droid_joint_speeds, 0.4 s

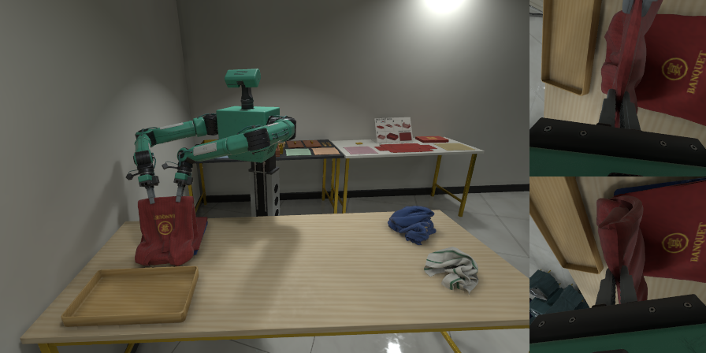R joints 81 45 -87 94 -94 60 108, 681 -175 249, 27 38 -89, -80 -43 -42, 8. L joints 95 7 -106 94 65 -76 28, 623 -69 252, 47 2 -88, -79 -43 -43, 7. Torso joints 742. Base. Camera 1504 846 797, -83 -43 -35, -45 89 -3

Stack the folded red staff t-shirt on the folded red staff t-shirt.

[-0.10, 0.19, -0.09, 0.21, -0.10, -0.18, 0.03, 0.95, -0.10, -0.11, -0.08, 0.09, -0.17, -0.05, 0.25, 0.95, -0.007, 0.000, 0.000, 0.000]
